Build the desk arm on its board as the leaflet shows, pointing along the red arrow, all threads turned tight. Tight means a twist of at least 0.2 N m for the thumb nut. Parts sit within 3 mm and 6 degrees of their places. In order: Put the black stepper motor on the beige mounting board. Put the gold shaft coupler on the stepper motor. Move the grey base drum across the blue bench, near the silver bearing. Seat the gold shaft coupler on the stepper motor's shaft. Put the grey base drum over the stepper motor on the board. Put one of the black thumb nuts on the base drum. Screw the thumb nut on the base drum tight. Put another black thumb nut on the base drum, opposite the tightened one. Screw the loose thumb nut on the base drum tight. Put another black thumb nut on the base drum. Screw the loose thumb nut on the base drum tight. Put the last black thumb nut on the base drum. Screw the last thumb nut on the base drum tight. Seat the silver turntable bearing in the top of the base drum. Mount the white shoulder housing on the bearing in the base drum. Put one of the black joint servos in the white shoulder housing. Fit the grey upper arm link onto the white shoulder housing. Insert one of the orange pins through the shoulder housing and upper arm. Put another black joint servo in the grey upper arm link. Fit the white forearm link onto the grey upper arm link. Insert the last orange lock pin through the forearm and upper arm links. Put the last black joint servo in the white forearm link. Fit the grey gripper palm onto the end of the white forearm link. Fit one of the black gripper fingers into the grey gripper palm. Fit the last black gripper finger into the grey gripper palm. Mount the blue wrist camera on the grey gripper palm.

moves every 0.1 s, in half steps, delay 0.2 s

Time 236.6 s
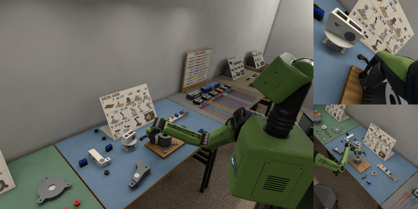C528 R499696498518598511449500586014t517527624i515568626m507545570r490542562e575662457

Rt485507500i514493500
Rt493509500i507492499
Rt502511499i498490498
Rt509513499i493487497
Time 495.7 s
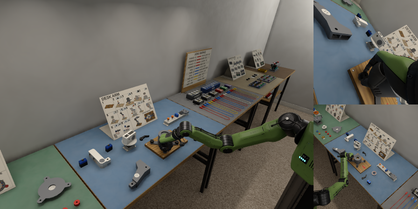C528 R520696478506598520404500526010t514529624i516564626m507544574r490541565e608675471

Rt500494500
Rt494497500i505503500
Rt487501500i512499500
Rt483506500i515495500
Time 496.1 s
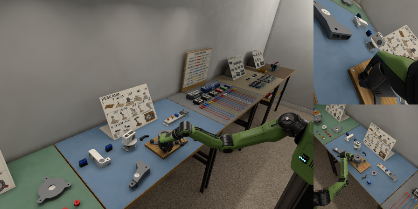C528 R520696478506598520404500526016t517525624i515567626m507544574r490541565e608675471

Rt487509500i512492499
Rt495510500i504491499
Rt505512499i497489498
Rt510513499i493487497
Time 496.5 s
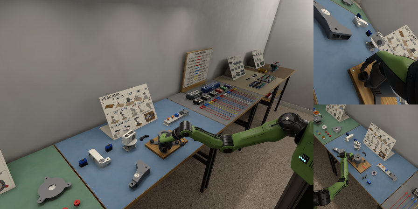C528 R520696478506598520404500527009t499530624i531562626m507544574r490541565e608675472

Rt511507499i493490497
hold
Rt511507498i494491496
Rt511507498i494491496
